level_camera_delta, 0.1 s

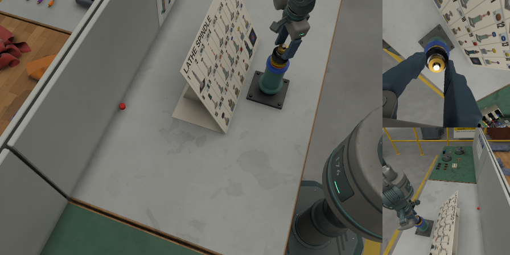R 300 864 763, -4 99 12, -30 -12 95, 44. Base. Camera 1116, 0 89 46, 100 -1 0

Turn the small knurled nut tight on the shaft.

R492500495499447500500 B500500500
